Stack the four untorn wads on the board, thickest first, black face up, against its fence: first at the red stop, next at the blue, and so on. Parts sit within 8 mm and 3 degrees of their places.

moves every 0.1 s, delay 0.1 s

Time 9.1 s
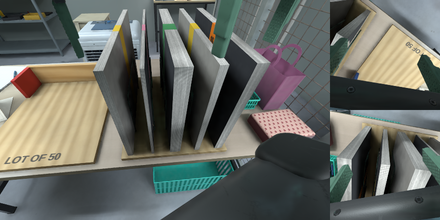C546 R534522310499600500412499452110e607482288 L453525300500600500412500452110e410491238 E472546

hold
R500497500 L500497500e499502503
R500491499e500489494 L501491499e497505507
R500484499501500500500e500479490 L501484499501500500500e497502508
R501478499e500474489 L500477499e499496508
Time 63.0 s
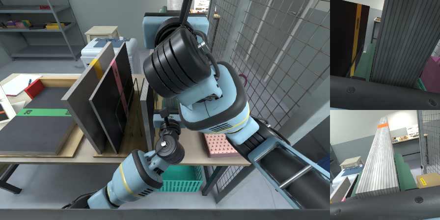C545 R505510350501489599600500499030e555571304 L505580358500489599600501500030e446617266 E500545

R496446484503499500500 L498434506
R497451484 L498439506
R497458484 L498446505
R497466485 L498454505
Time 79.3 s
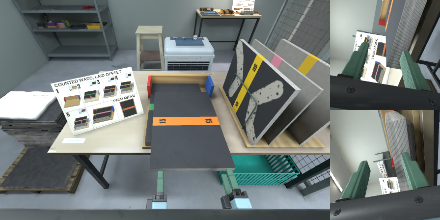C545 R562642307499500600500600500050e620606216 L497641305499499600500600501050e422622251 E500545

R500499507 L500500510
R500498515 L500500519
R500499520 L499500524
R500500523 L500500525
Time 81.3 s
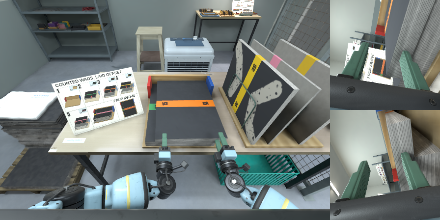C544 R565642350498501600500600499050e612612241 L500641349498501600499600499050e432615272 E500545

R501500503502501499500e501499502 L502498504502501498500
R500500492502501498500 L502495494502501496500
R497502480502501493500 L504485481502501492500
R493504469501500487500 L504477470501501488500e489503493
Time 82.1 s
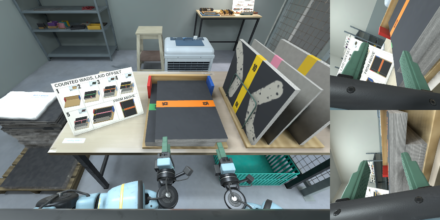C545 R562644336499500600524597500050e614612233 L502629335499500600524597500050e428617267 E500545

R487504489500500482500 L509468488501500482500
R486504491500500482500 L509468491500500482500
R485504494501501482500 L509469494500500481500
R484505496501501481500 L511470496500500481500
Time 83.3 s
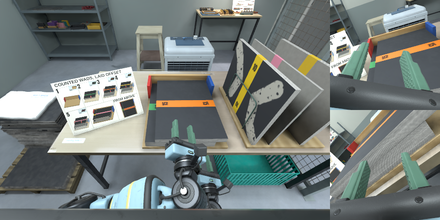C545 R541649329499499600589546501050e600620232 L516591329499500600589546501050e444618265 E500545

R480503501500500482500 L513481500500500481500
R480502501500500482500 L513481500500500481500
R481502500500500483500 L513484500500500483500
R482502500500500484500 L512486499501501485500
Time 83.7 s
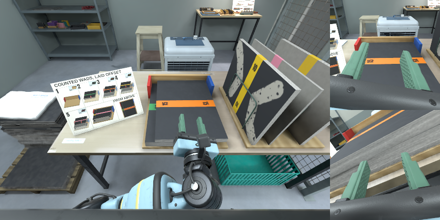C545 R533650329499500600598520501050e594622234 L522583329499500600598520501050e454617264 E500545

R486501500500500487500 L510489499501501488500e511495502
R490501500500500491500 L506493500500500491500e507494506
R495500500 L503496501500500495500
R498500500500500499500
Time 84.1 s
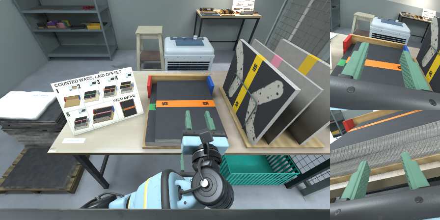C545 R526651329500499600600500500050e588624235 L526578329499500600600500501050e459615265 E500545

hold
L500500499
hold
hold
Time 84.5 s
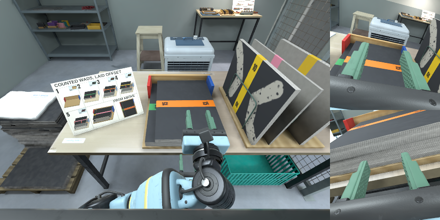C545 R526651329500499600600500500050e588624235 L526578329500499600600500500050e459615265 E500545

R501500500
hold
hold
hold
Le499497505
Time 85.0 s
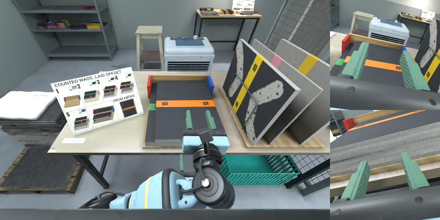C545 R526651329500499600600500500050e588624235 L526578329500499600600500500050e459615265 E500545

Le496493514
Le494490519
Le496491516
hold
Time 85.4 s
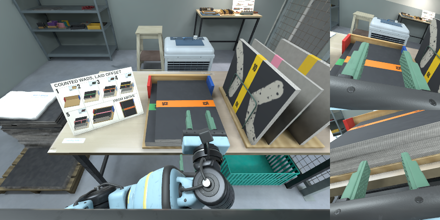C545 R526651329500499600600500500050e588624235 L526578328500499600600500500050e457612270 E500545

hold
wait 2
B500499500
B500497500
B501494500
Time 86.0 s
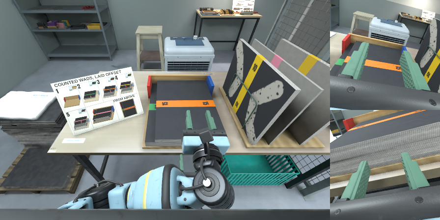C545 R527651329500499600600500500050e588624235 L526577328500499600600500500050e457611272 E500545

B501492500
L501501501 B501490500
B501487500
B501485500
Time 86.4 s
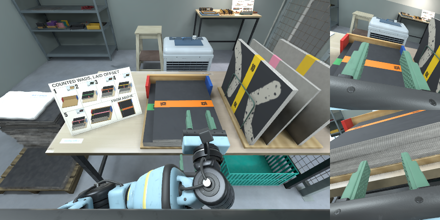C545 R527651329500499600600500500050e589624235 L526578329500499600600500500050e458611272 E500545

B501483500
B502481500
B502480500
B502478500
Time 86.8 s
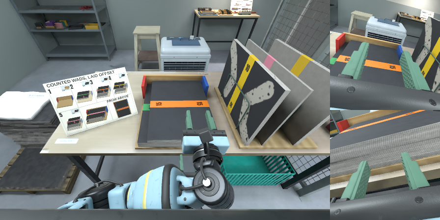C545 R527651329500499600600500500050e588624235 L526578329500499600600500500050e457611272 E500545

B502476501
B502473501
B502471500
B503470500
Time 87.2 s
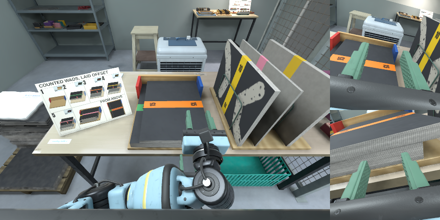C545 R527651329500499600600500500050e589624235 L526578329500499600600500500050e457611272 E500545

B503469500
B503468500
B503466500
B503464500
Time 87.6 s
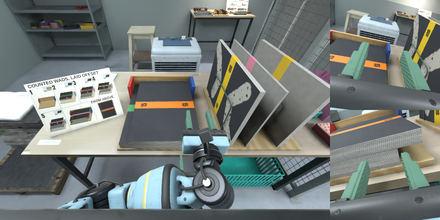C545 R527651329500499600600500500050e590624235 L526578329500499600600500500050e459611272 E500545

B503463501
B503463501
R500500500 B503462500
B504462500
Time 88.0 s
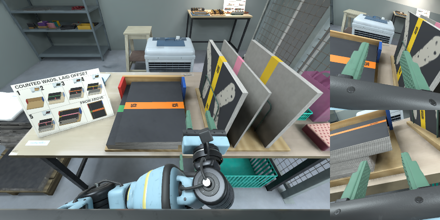C545 R526651329500499600600500500050e588624235 L526578329500499600600500500050e456611272 E500545

B504461500
B503460500
B503459500
B504460501
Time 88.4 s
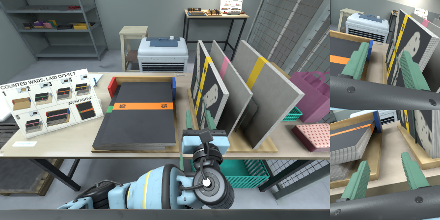C545 R527651329500499600600500500050e591624235 L526578329500499600600500500050e459611272 E500545

B504460501
B503460500
B503460500
B504460500
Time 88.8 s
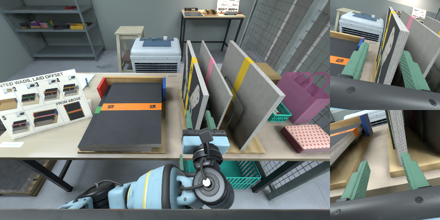C545 R527651329500499600600500500050e591624235 L526578329500499600600500500050e459611272 E500545

B504460500
B503461500
B503461501
B503462501
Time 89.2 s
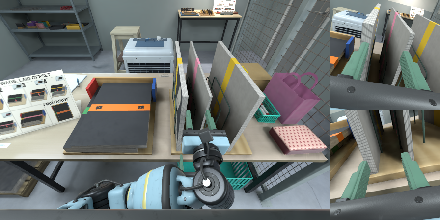C545 R527651329500499600600500500050e588624235 L526578328500500600600500500050e456611272 E500545

B503464500
B503465500
B503466500
B503467500
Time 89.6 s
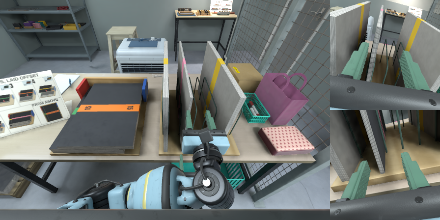C545 R526651329500499600600500500050e588624235 L526578329500499600600500500050e456611272 E500545

B503468500
B503470501
B503471501
B502473500
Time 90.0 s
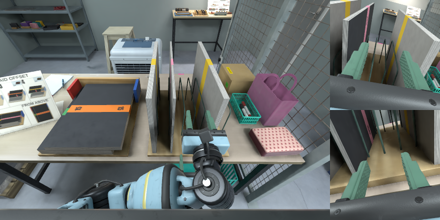C545 R526651329500499600600500500050e588624235 L526578329500499600600500500050e456611272 E500545

B502475500
B502477500
B502479500
B502481500
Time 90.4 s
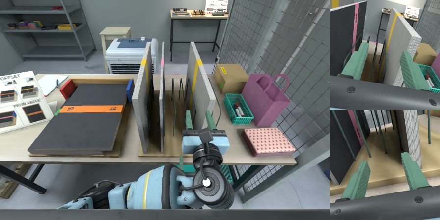C545 R526651329500499600600500500050e589624235 L526578329500499600600500500050e457611272 E500545

B502483500
B501485500
B501487500
B501489500
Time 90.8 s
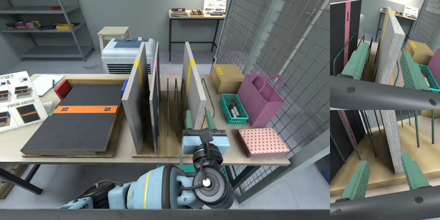C545 R526651329500499600600500500050e589624235 L526578329500499600600500500050e457611272 E500545

B501492500
B500494500
B500496500
hold
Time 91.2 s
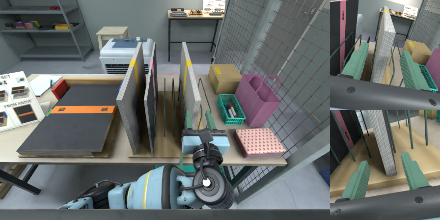C545 R527651329500499600600500500050e588624235 L526578329500499600600500500050e457611272 E500545

hold
hold
R499501509 L501500509
R500501518 L502501518
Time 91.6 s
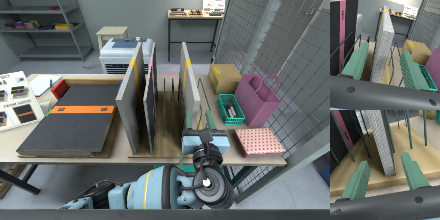C545 R527651329500499600600500500050e588624236 L526578329500499600600500500050e457611272 E500545

R500501528 L502501528
R499502533499500500500 L501501534
R499501536 L501500537499500500500
R501500535 L500500536
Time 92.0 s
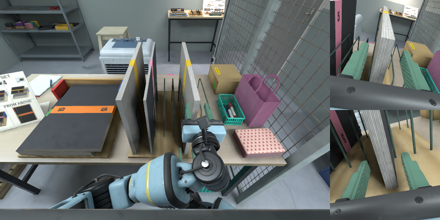C545 R526651342500500600600500500050e584624244 L527578342499499600600500501050e457608277 E500545

R501500533 L500500534500500500500
R500501530 L500500530
R500500523 L500499523
R500499515 L500500515
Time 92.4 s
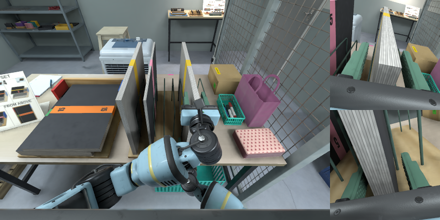C545 R526651356500500600600500500050e579622253 L527578356499500600600500501050e457604281 E500545

R500500508
R500500505 L500500503
hold
R500500504500500500460 L500501502500500500460
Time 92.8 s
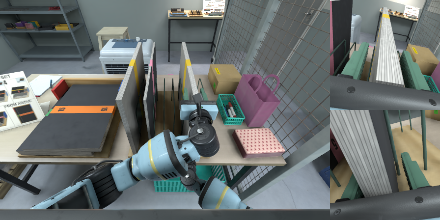C545 R526651358500500600600500500050e579622254 L527578358500500600600500500050e457603282 E500545

R500500504500500500460 L500501502500500500460
R500500504500500500460 L500501502500500500460
R500500504500500500466 L499501502500500500467
hold
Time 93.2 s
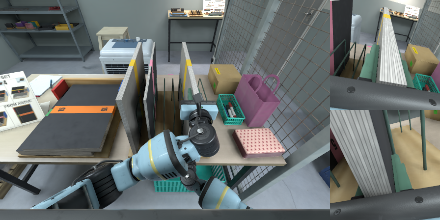C545 R526651358500500600600500500020e579622254 L527578358500500600600500500020e457603282 E500545

L500501502
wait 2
R499494505501499500500 L500498498
R500487506502499500500 L500494494501500500500
R500476506 L500485492502500500500
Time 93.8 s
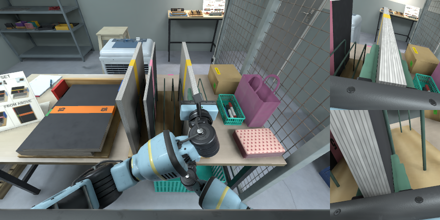C545 R526651357500500600600499500020e579622253 L527578357500500600600500500020e457603281 E500545

R500464506503499501500 L501474490
R500453507505500501500 L502463486504500500500
R500448507505500501500 L502458484505500500500
R500443506505500501500e511494507 L501453484505500500500
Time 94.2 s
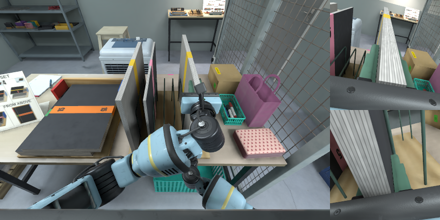C545 R526638357500499600600499500020e583622251 L526564356499498600600500501020e459599284 E500545

R500439506506500501500 L501449483505500500500
R501436506507499501500 L501447482506500500500
R501436506507499501500 L501446481506500500500
R500435505506499501500 L502446483505500500500e512475513
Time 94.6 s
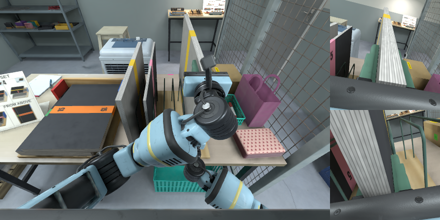C545 R526617357500494600600499500020e587620253 L526543352499494600600500501020e464592289 E500545

R500435505505500501500 L502446485504500500500e507465520
R500436505505499501500 L501446488e507460520
R501437505 L501447491e505457519
R501437505 L502447491502501500500e505456516
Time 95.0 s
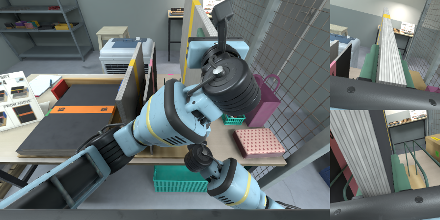C545 R526595357499493600600499501020e588617259 L526521351498492600600500502020e467574297 E500545

R502435504 L502445489e503453514
R502436503 L502446489e500449512
R501438503 L501447490e499448509
R501441503 L501451490e498450506
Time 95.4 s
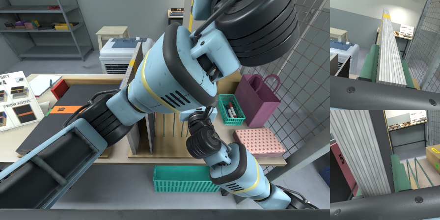C545 R526572358499493600600499501020e586613269 L526499351499491600600500501020e468553303 E500545

R501447502 L502456490e499457503
R502454502 L502463490e499464500
R502460502 L502469490e498469499
R501468502 L501477490e498478498
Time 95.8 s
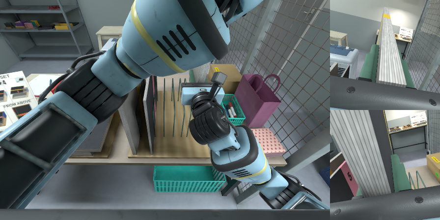C545 R526558358499493600600499500020e584608276 L526485351499491600600500501020e467540303 E500545

R501476502 L501484491
R501482502 L501490491
hold
R502489501
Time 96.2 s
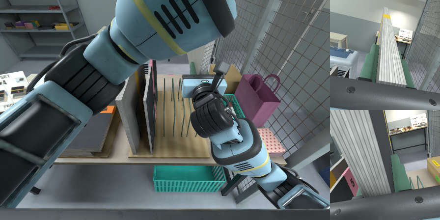C545 R526553358499492600600499501020e582606280 L526480351499491600600500501020e467533303 E500545

hold
hold
B500502500
B499504500
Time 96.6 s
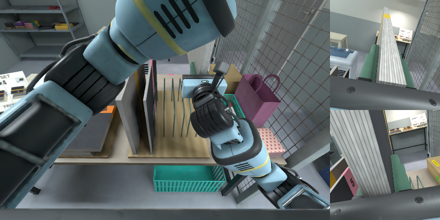C545 R526553358499492600600499500020e582606280 L526480351499491600600500501020e467533303 E500545

B499508500
B499511500
B498514500
B497517500
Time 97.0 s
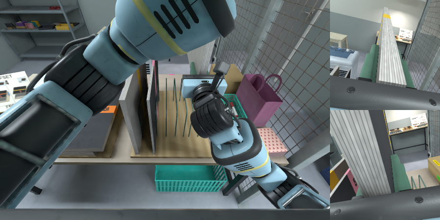C545 R526553358500492600600499500020e583606280 L526480351499491600600500501020e468533303 E500545

B497521500
B497523499
B497526499
B497528500
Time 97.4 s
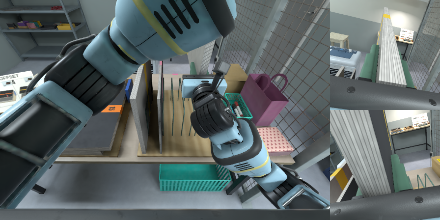C545 R526553358500492600600499500020e584606280 L526480351499491600600500501020e468533303 E500545

B496530500
B496532500
B496534500
B495535500
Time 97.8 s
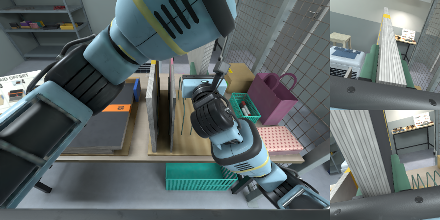C545 R526553358499492600600499500020e582606280 L526480351499491600600500501020e467533303 E500545

B495537499
B495538499
B495539500
B495539500
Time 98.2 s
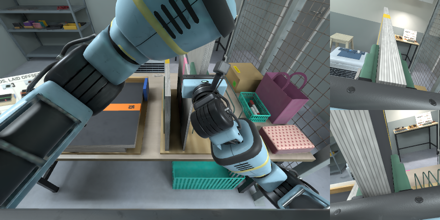C545 R526553358500492600600499500020e582606280 L526480351499491600600500501020e467533303 E500545

B495539499
B495539499
B495539500
B495538500
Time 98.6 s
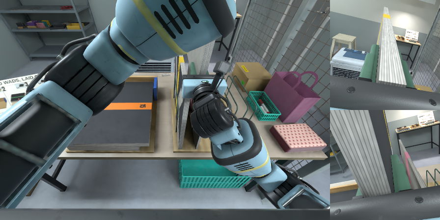C545 R526553358499492600600499500020e585606280 L526480351499491600600500501020e469533303 E500545

B495538500
B495537499
B496536499
B496534500
